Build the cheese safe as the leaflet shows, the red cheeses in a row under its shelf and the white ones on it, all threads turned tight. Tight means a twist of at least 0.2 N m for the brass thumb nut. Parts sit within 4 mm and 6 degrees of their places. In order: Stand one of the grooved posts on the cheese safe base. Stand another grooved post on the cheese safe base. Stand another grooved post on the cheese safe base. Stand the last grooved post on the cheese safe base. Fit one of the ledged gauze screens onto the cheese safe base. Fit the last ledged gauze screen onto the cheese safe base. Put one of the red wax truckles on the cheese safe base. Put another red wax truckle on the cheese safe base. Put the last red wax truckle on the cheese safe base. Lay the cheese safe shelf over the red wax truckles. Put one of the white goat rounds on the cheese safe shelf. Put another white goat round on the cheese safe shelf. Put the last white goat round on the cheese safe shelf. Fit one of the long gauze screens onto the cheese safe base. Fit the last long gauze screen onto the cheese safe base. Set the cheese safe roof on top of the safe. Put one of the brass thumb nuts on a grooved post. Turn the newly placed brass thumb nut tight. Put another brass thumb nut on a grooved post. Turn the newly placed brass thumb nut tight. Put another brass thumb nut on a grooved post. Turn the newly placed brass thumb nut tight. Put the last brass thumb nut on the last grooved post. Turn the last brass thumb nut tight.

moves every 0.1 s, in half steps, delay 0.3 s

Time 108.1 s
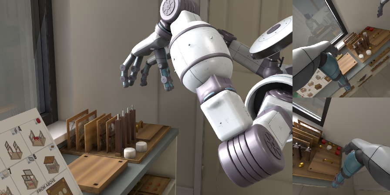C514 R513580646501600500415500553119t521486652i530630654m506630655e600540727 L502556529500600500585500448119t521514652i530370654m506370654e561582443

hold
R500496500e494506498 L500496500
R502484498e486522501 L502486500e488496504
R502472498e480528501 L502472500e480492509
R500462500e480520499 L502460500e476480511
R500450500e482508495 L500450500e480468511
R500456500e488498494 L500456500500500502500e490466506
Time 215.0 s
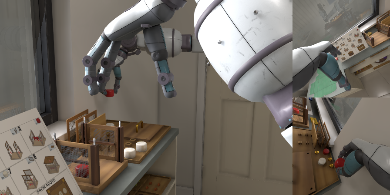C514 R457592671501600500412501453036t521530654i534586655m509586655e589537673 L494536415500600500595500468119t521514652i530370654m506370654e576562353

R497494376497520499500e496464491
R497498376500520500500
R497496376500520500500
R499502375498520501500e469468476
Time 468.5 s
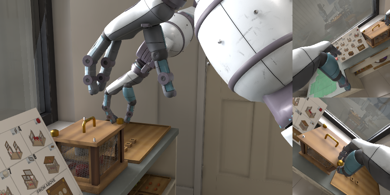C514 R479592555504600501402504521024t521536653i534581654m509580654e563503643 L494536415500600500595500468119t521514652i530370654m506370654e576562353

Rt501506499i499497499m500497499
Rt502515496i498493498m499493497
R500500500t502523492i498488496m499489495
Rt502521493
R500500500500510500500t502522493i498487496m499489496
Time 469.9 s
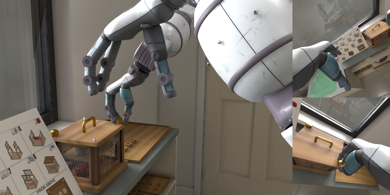C514 R479592554503600498423503563014t516541652i534575654m508575654e554500631 L494536415500600500595500468119t521514652i530370654m506370654e576562353

R500498500500544500500
R500498500499534498500t513521494
R502498499501520497500e489498479
R500500500502510499500t515521494
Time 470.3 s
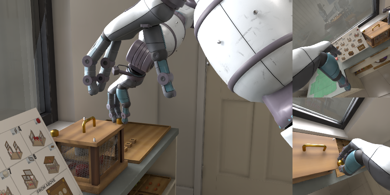C514 R479592554502600498451503587013t514541652i534576654m508574654e549500623 L494536415500600500595500468119t521514652i530370654m506370654e576562353

hold
Rt516521494i497488496m500492497
Rt513518495i498489497m500494498
Rt505507498i499495498m500498499
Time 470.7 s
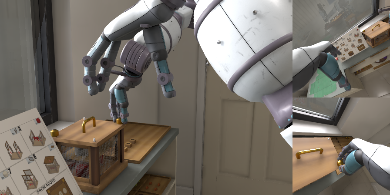C514 R479592554502600498463503593012t514541652i534576654m508572653e548500621 L494536415500600500595500468119t521514652i530370654m506370654e576562353

R497500497t499500500i500499500m500501500
Rt499499500i499500500m500502500
Rt500499500i500501500
Rt501499500m500502500
Rt501498500i500502500m500502500
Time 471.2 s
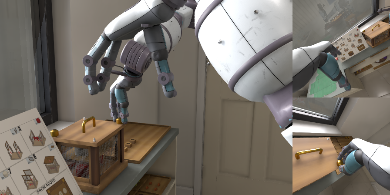C514 R479592554502600498463503593015t513540652i535577655m509573653e548500621 L494536415500600500595500468119t521514652i530370654m506370654e576562353

R499500498t503495500i499505499m500507500
Rt506494501i499506500m500508501
Rt506496501i499503500m500508501
Rm500503501
R500482500t502500500i500499500
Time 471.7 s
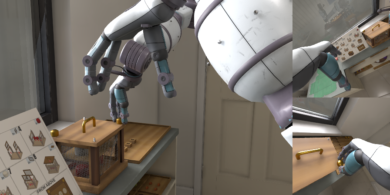C514 R479592554502600498463503593023t515536652i534581654m509578653e548500621 L494536415500600500595500468119t521514652i530370654m506370654e576562353

R499462503500498500500i500499500m500499500
R493456526500488500500t501500500
R486464560500474500500e545482557
R478478593500458500500e563492587
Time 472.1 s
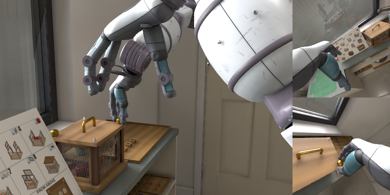C514 R479590554502600498463503593029t520534653i534583655m509583655e549498621 L494536415500600500595500468119t521514652i530370654m506370654e576562353

R474486612498446501500e576512607
R471494615498440501500e583526613
R472498611499436503500e587532607
R473500604499436503500e585538597
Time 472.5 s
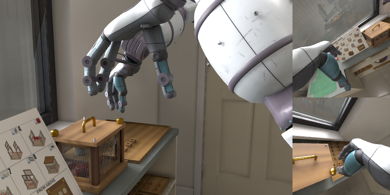C514 R475583568503600499442503582029t521534653i534582655m509583654e561497637 L494536415500600500595500468119t521514652i530370654m506370654e576562353

R475500599499436503500e580544586
R475498597499436503500e576546575
R475500597499436503500e567548563
R476500594499438503500e555546551
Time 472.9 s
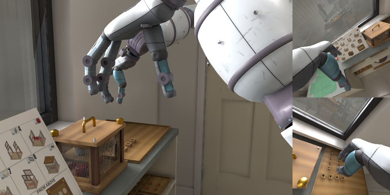C514 R469582591504600499412504547029t521534653i534582655m509583654e578505658 L494536415500600500595500468119t521514652i530370654m506370654e576562353

R477500587499442503500e542544539
R477502583498446501500t500499500i500501500m500501500e527548530
R477500581498448501500e512560523
R477500583498448501500e501576519
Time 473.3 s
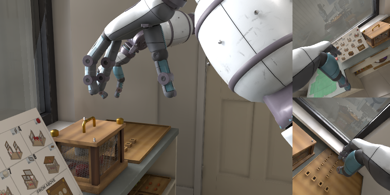C514 R465582609504600501400504507029t521534653i534582655m509583654e587511666 L494536415500600500595500468119t521514652i530370654m506370654e576562353

R477504587500446500500e485590510 Le496502502
R477504592500444500500e471594499
R472508596500444500500e449588482
R472520602502444499500e437564467
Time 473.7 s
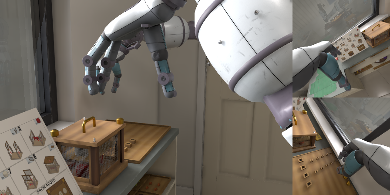C514 R460582628503600501407504463030t521533653i534583655m509584654e589529672 L494536415500600500595500468119t521514652i530370654m506370654e576563353

R473536599502448499500
R475548592502458499500
R477568581504468498500
R480590568
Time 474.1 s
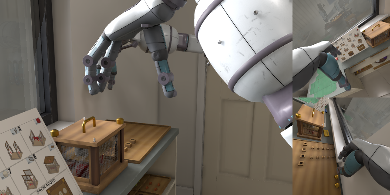C514 R455584647503600501427503432030t521533653i534583655m509584654e581542669 L494536415500600500595500468119t521514652i530370654m506370654e576563353

R484608552e452536461
R491618532e467542472
R495614515504500498500t501499500i500501500e479546476
R498596505e486542482
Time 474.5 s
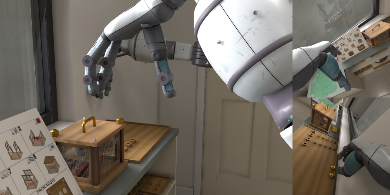C514 R450601666502600501445502417030t521533653i534583655m509584654e564551656 L494536415500600500595500468119t521514652i530370654m506370654e576563353

R498568501e491530489
R497532499
hold
hold
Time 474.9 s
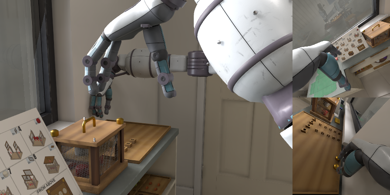C514 R449624669503600501445503416032t521532653i534584655m509584654e560560652 L494536415500600500595500468119t521514652i530370654m506370654e576563353

hold
hold
R498514501t500501500i500499500
R498524501i500498500m500498500
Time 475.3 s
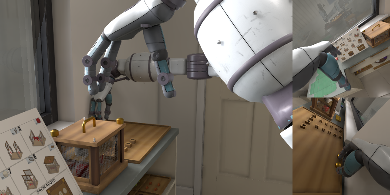C514 R449626669503600502445503416032t522532653i534584655m509584654e560560651 L494536415500600500595500468119t521514652i530370654m506370654e576563353

R500524500t500502500m500499500
R500514500t500508499i500496499m500496499
Rt500502500i500497500m500498500
R503502501t500501500i500498500
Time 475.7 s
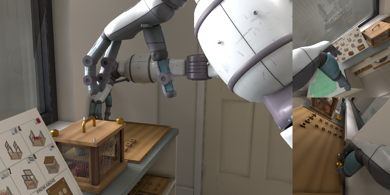C514 R449629669503600502445503416031t522532653i534583655m509583654e560562651 L494536415500600500595500468119t521514652i530370654m506370654e576563353

R509500507t501508498i499495499m500496499
R515500511t500501500i500499500m500499500
R519500514t500503499i500498499m500498499
R518500512
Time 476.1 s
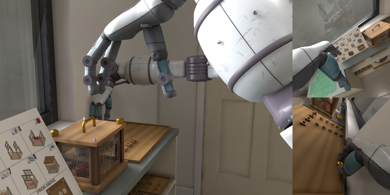C514 R449630669503600502445503416024t522536653i534580655m509581654e560563651 L494536415500600500595500468119t521514652i530370654m506370654e576563353

Rt500499500i500501500m501500500
R500500500t500496501i500503501m500503501
R494500496t499492501i500506501m500506501
R494500496
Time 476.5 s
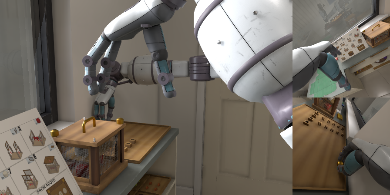C514 R453630672503600502445503416018t522540652i533577654m509579654e564563655 L494536415500600500595500468119t521514652i530370654m506370654e576563353

Ri500504500
hold
hold
hold
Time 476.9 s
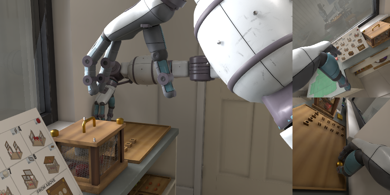C514 R452630671503600502445503416030t521533653i533583654m509584654e563563654 L494536415500600500595500468119t521514652i530370654m506370654e576563353

hold
hold
hold
R501502502500492500500
R503504503500484500500
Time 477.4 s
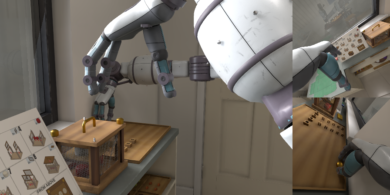C514 R452630671503600502445503416032t521532653i533584654m509584655e563563654 L494536415500600500595500468119t521514652i530370654m506370654e576563353

R503510501500486500500
R500514500502492499500
R500510500
hold
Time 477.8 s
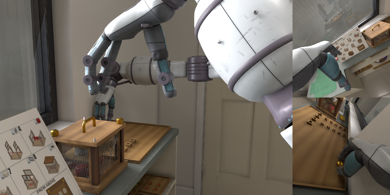C514 R453631672502600502451503413032t521532653i533584654m509584655e561563651 L494536415500600500595500468119t521514652i530370654m506370654e576563353

hold
Rt500501500i500499500m500498500
Rt500504500i500496500m500495500
hold
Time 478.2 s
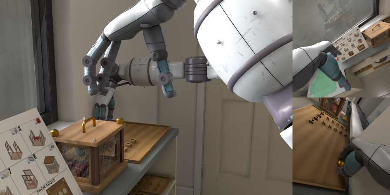C514 R453633672502600503453504412032t521532653i533584654m509584655e559564649 L494536415500600500595500468119t521514652i530370654m506370654e576563353

Ri500496500m500495500
Rt500503500i500496500m500495500
Ri500496500m500495500
Rt500503500i500496500m500495500
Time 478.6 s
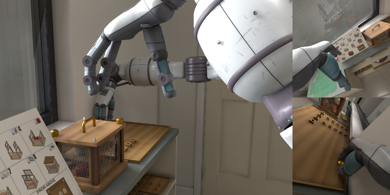C514 R453633672503600503453504412025t521535653i533581654m509580655e559564649 L494536415500600500595500468119t521514652i530370654m506370654e576563353

Rt500498500i500495500m500500499
Ri500498500
Rt501503500m500498499
Rt501509498i500499499m500495499
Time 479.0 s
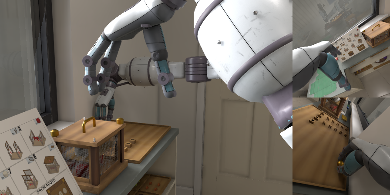C514 R453633672503600503453504412019t521536653i533577655m509575655e559564649 L494536415500600500595500468119t521514652i530370654m506370654e576563353

Rt501507499i500500499m500496500
Rt500505499
R500496500t500505499i499498499m500497499
R500492500t500506499
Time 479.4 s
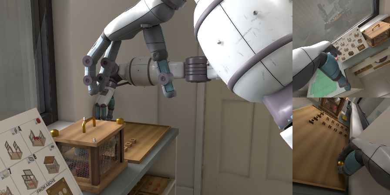C514 R453633672503600503453504412018t522537653i534576655m509575654e559564649 L494536415500600500595500468119t521514652i530370654m506370654e576563353

R500484500
R500480500m500496499
R500484500t500507498m500496498
Ri500497500
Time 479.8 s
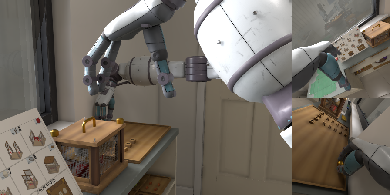C514 R453631672503600503453504412018t522537653i533576654m509575655e559563650 L494536415500600500595500468119t521514652i530370654m506370654e576563353

R499498498t500508498m500495498
Rt500508498i500496499
hold
Rm499494498
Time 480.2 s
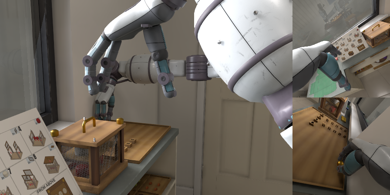C514 R453629672503600503453504412018t522537653i534576655m509575654e559562650 L494536415500600500595500468119t521514652i530370654m506370654e576563353

R500494500
R500472500
R500442500
R501410497e512454519
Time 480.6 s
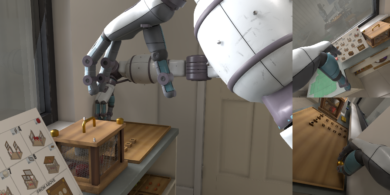C514 R453629672503600503453504412017t522537653i534575654m509574655e559562650 L494536415500600500595500468119t521514652i530370654m506370654e576563353

R501390491e516444519
R501380476e517446521
R499384460e518450518
R496396437498500501500e516458519
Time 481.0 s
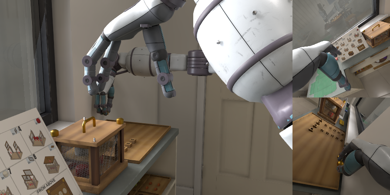C514 R452611671502600503453504412017t522537653i534575654m509574655e562553654 L494536415500600500595500468119t521514652i530370654m506370654e576563353

R493414414e515464516
R493438397
R492458385497498499500
R493480377497484499500e485496489
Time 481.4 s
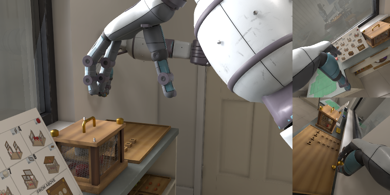C514 R452589658502600503453504412017t522537653i534575654m509574655e566544658 L494536415500600500595500468119t521514652i530370654m506370654e576563353

R490492375498468501500e467496472
R490500375498452501500e446502453
R491502378500442500500e436504438
R491500383500438500500e431500427
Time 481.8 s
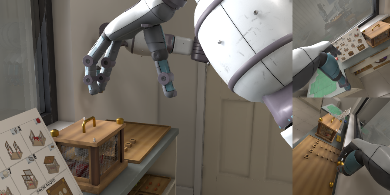C514 R451583636502600503460504408017t522537653i534575654m509574655e566542658 L495536415500600500595500468119t521514652i530370654m506370654e576563353

R493500388499438498500e430496418
R492500391499436498500e430496408
R493500393500436500500e430496403
R492502389500436500500e436490396
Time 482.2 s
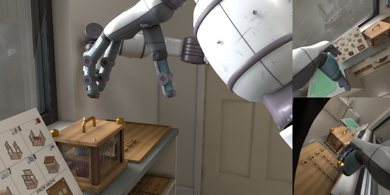C514 R449583608500600503507503400017t522537653i534575654m509574655e551542642 L494536415500600499595500468119t521514652i530370654m506370654e576563353

R493506386501438497500e441490388
R493506386502444499500t499508498i499498499m500494497e444492389
R494510395502452499500e455496395
R494520422502466499500
